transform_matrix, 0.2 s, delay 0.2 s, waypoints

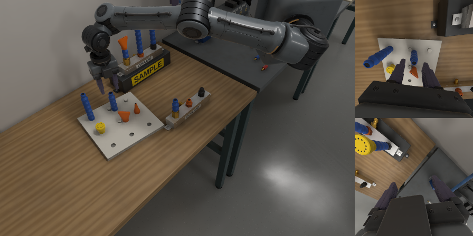R 381 -270 257, 0 0 -100, 0 -100 0, 94. L 669 102 133, 0 1 -100, -91 -41 0, 44. Base. Camera 489 891 804, -7 -67 -74, -99 11 -1
right matrix: 1.000 0.000 0.000 0.381 0.000 -1.000 0.000 -0.270 0.000 0.000 -1.000 0.257; gripper: 0.094
left matrix: 0.411 -0.912 0.000 0.669 -0.912 -0.411 0.006 0.102 -0.006 -0.002 -1.000 0.133; gripper: 0.044
base: 0.000 0.000 0.000

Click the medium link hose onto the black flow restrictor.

left matrix: 0.411 -0.912 0.000 0.669 -0.912 -0.411 0.006 0.103 -0.006 -0.003 -1.000 0.109
